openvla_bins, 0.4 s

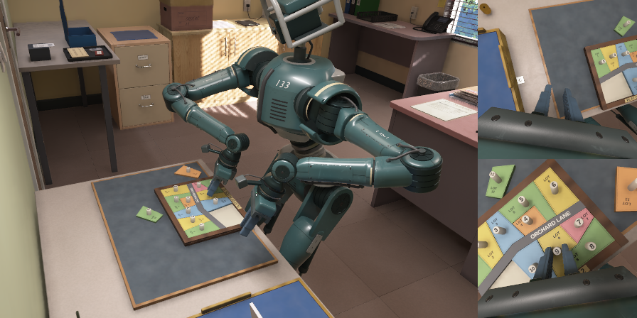R -98 110 1439, -45 78 43, 0 -48 88, 19. L 17 181 1091, -46 77 43, 2 -48 88, 24. Base. Camera 838, 4 -88 -48

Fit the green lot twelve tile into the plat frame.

128 123 125 128 128 128 55 128 128 128 128 128 128 55 128 128 128
